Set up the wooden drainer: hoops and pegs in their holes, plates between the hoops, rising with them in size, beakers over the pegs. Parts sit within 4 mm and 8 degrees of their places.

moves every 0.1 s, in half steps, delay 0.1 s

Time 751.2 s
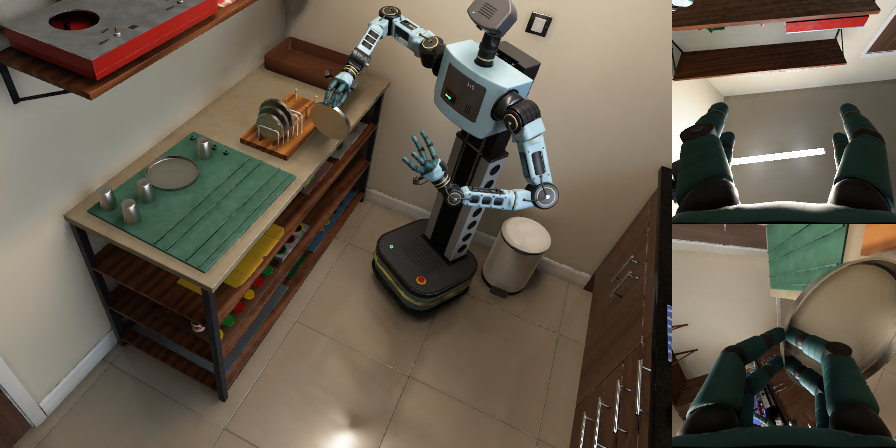C546 R518755651456545422521589539000t519495630i519508631m481507631r481493631e575720763 L587744582429434526467498406112t519566631i519434631m481434631r481566631e703773568

hold
hold
R492472507 L472510514498498492500
R482442515497500501500 L441522532494496485500
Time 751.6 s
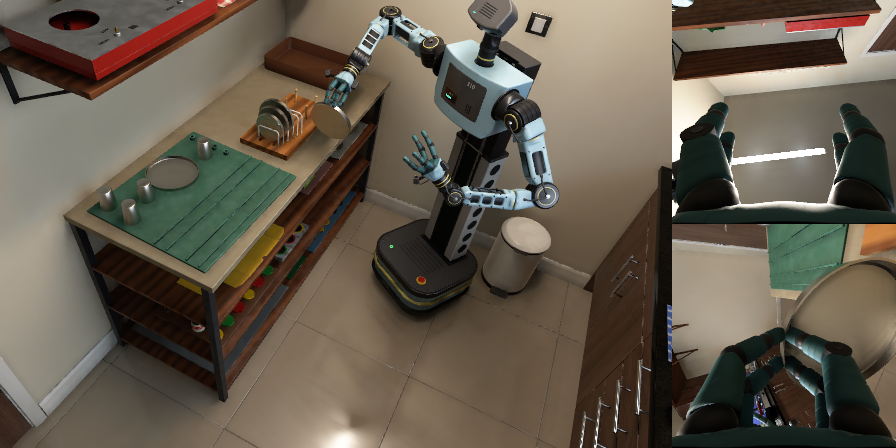C546 R518754652456545422522589539000t519495630i519508631m481507631r481493631e575720763 L587744582429435526467498406112t519566631i519434631m481434631r481566631e702774569

R472408526496498503500 L416534549492498477500
R464386533494498503500 L403542560490498472500
R454380538493498505500 L398548569488502468500
R446388543491498504500 L399550575486504467500
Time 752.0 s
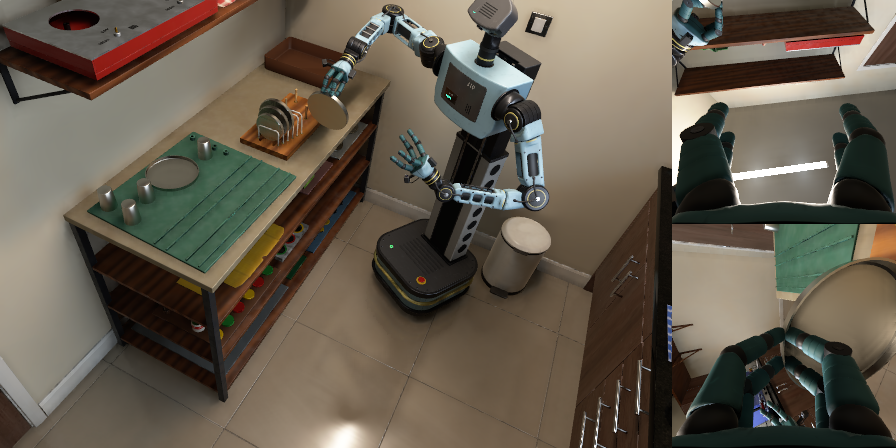C546 R513740656456543421520590538000t519495630i519508631m481507631r481493631e578718764 L573750590422444528468498405112t519566631i519434631m481434631r481566631e691779570

R431420555488496505500 L404554579484506466500
R414452569485496506500 L407556581482508467500
R399478579484496509500 L410558588482510467500
R391492586484496509500 L414558590482512467500
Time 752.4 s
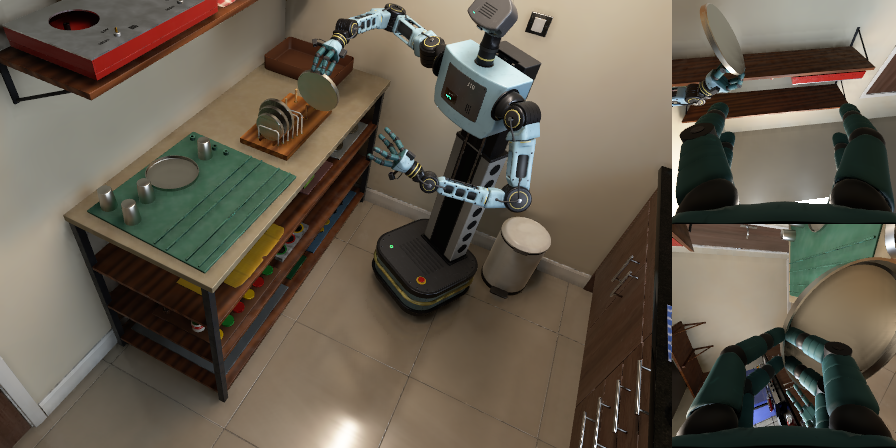C546 R500728665457537417517593532000t519495630i519508631m481507631r481493631e578718764 L557759603415461534464495407112t519566631i519434631m481434631r481566631e678781570

R391502586484496509500 L418560594482512467500
R395514583484496509500 L423560594480512466500
R404534575484498509500 L425560598479514468500
R414552565486498508500 L429558600477514467500
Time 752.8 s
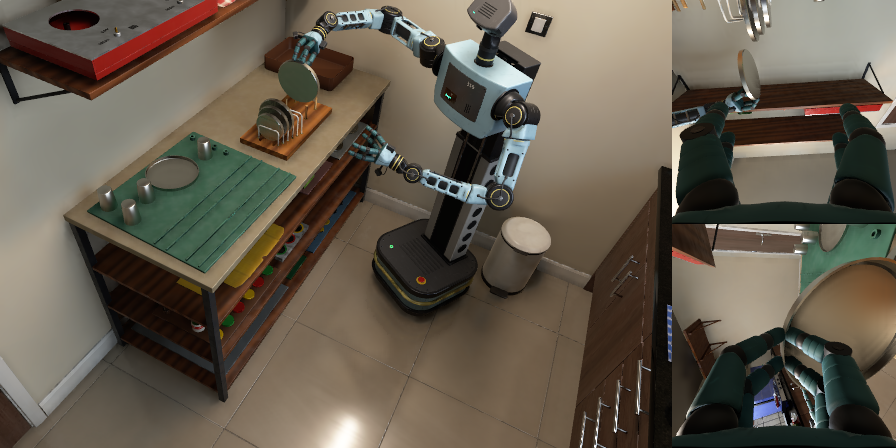C546 R480729681459526413512597523000t519495630i519508631m481507631r481493631e573721761 L541770621412483544456493410112t519566631i519434631m481434631r481566631e662779571

R433566543490500506500 L431558601476514469500
R451568519494500506500 L431556601474512468500
R472554501 L431554604474512468500
R486536492 L430550605473510467500
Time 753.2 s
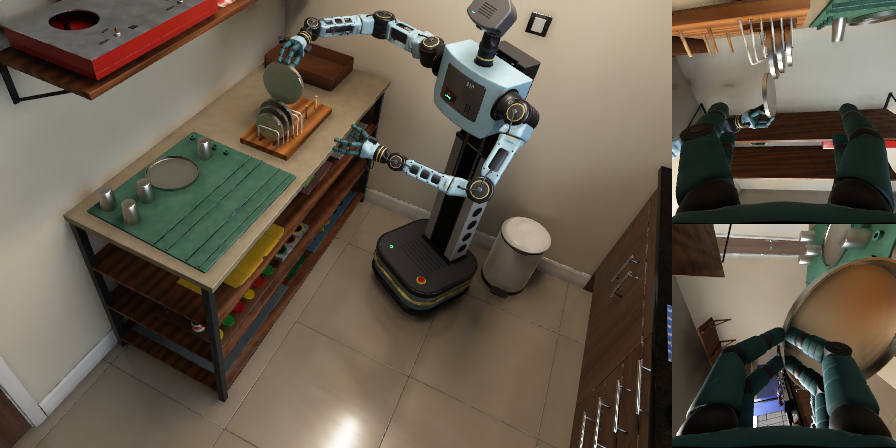C546 R470739687459520411509598518000t519495630i519508631m481507631r481494631e567724756 L531779637414501551449490415112t519566631i519434631m481434631r481566631e644773573

R497518494500502500500t500514492r500520489 L429544607470506467500e372424555
L427536608467502468500e373416576
L430522603470498472500
L436508590472494476500
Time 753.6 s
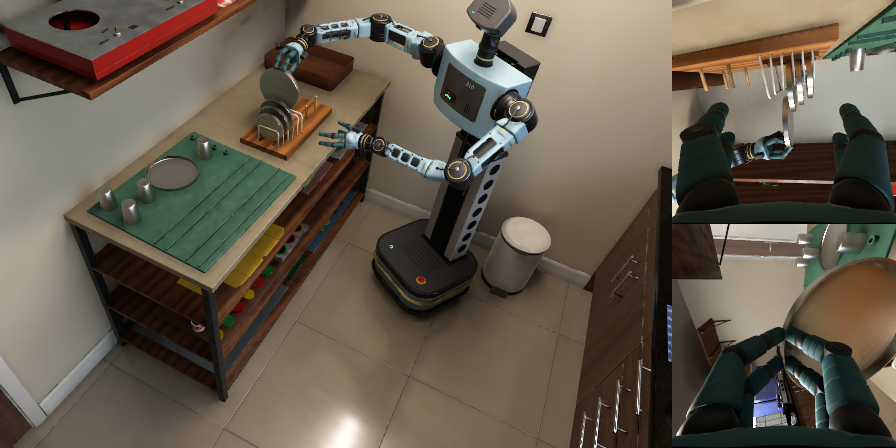C546 R469743686458520412509598518000t519495630i519508631m481507631r481493631e566725756 L519787655418524552444486418112t519566631i519434631m481434631r481566631e624761584

L455500560479494484500
hold
L495496509
hold
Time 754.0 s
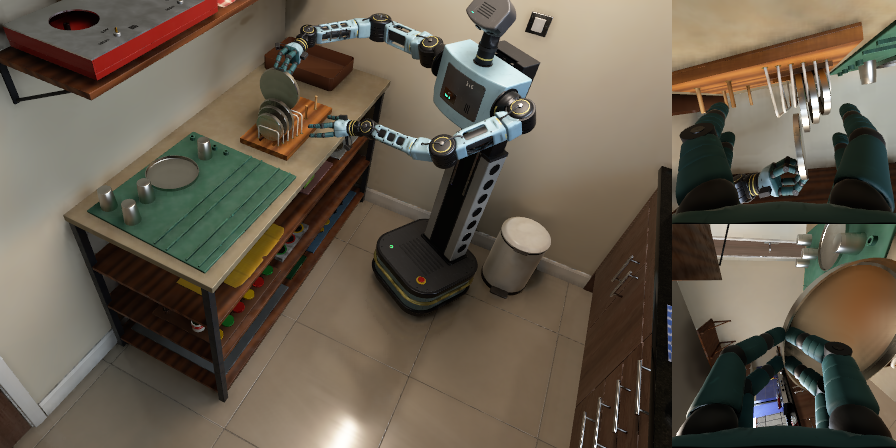C546 R469743686458520412509598518000t519495630i519508631m481507631r481493631e566725756 L511789664419536547445482419112t519566631i519434631m481434631r481566631e616753593

hold
hold
hold
hold
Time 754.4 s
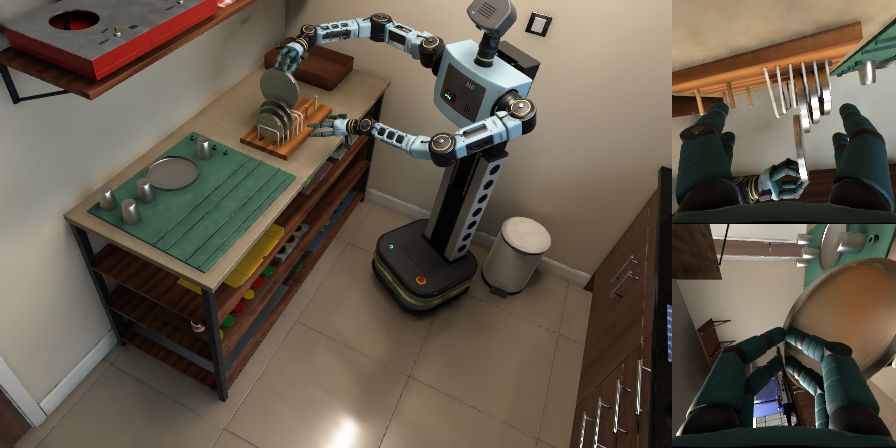C546 R469743686458520412509598518000t519495630i519508631m481507631r481493631e566725756 L511788664419537546445482419112t519566631i519434631m481434631r481566631e616753593

R505494498 L506498501
hold
hold
hold
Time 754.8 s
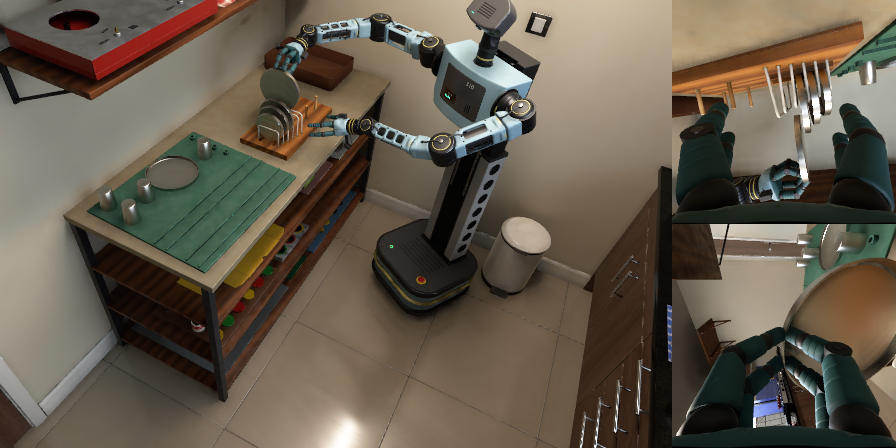C546 R469743686458520412509598518000t519495630i519508631m481507631r481493631e566725756 L511788665419537547445482419112t519566631i519434631m481434631r481566631e616753593

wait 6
R504502500
R504506500
R504508500502500501500
R504510500
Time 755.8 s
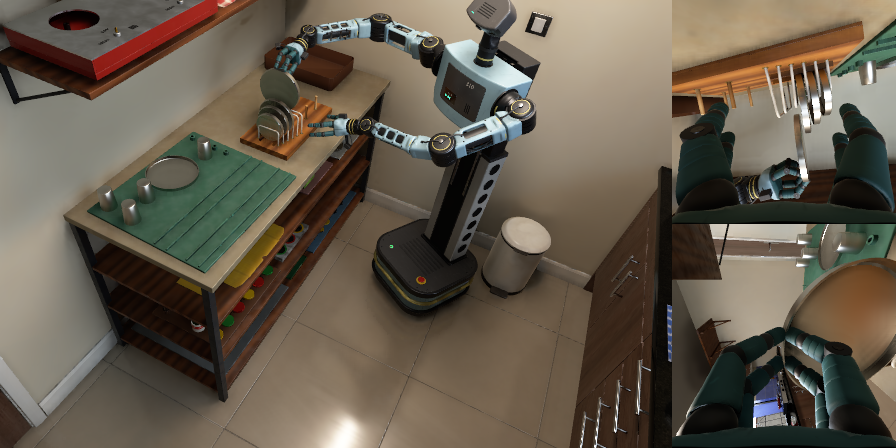C546 R469744686458520412509598519000t519495630i519508631m481507631r481493631e566725756 L511788665419537547445482419112t519566631i519434631m481434631r481566631e616753593

R505510498
R505510498
R505508498
R504506500502500501500
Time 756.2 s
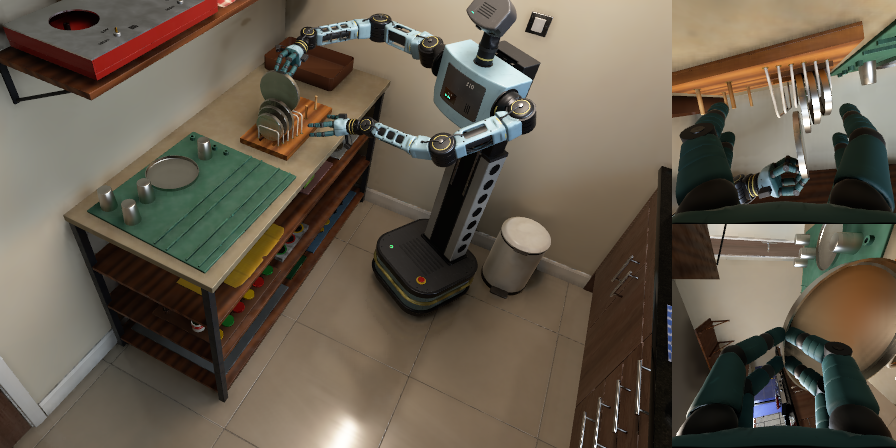C546 R469746686458521412509598519000t519495630i519508631m481507631r481493631e566726756 L511788665419537547445482419112t519566631i519434631m481434631r481566631e616753593

R503506499
R503506499
R503506499
R504504500
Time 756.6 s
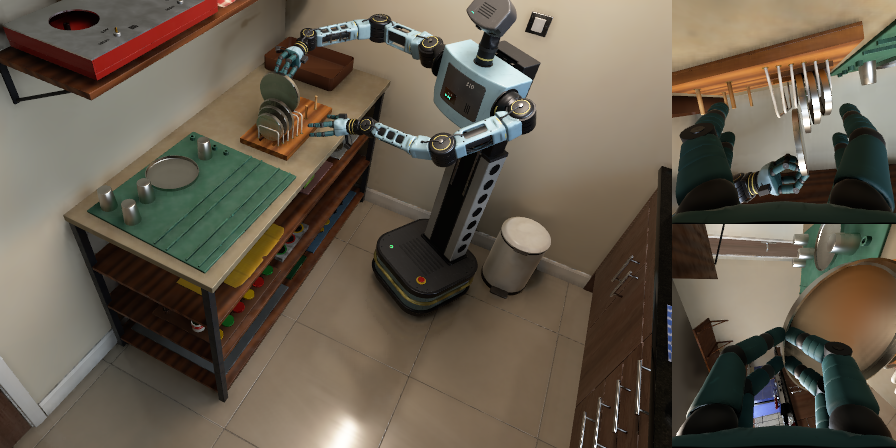C546 R469747686458521412508598520000t519495630i519508631m481507631r481493631e566726755 L511788665419537547445482419112t519566631i519434631m481434631r481566631e616753593

R504502500
hold
R504498500
R506498501
hold
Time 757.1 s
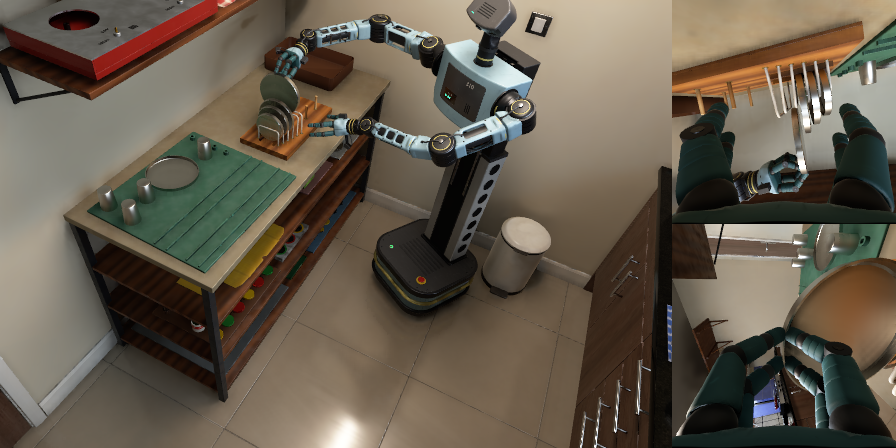C546 R469748686458521412508598520000t519495630i519508631m481507631r481493631e566726755 L511788665419537547445482419112t519566631i519434631m481434631r481566631e616753593

R505496503
R505496503
R505496503
hold
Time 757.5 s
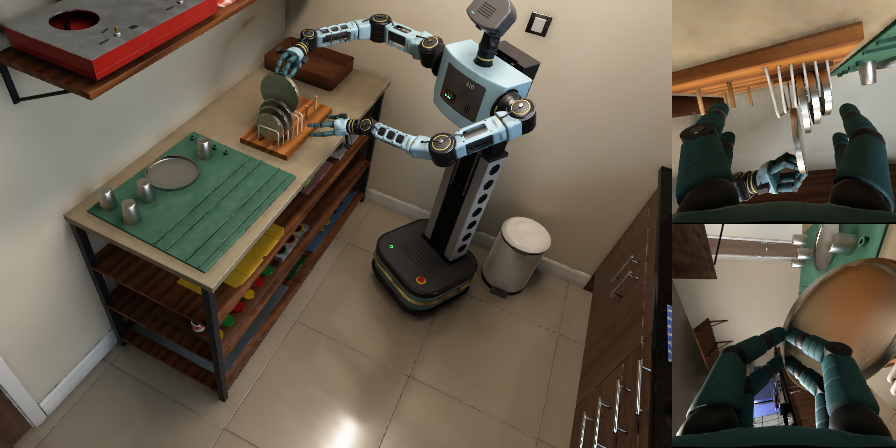C546 R469748686458521412508598520000t519495630i519508631m481507631r481493631e566726756 L511788665419537547445482419112t519566631i519434631m481434631r481566631e616753593

hold
R504500500
R504502500
R504504500
R504506497
